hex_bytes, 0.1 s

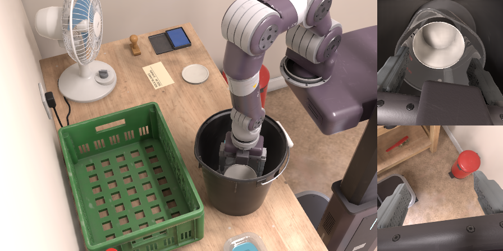R 589 797 1266, -59 78 20, 4 -22 98, 94. L 123 1038 701, 0 100 0, -99 0 17, 89. Camera 1182, -1 77 63, 100 2 0

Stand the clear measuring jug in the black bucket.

8047FD8018008008000008028067FA800800800017
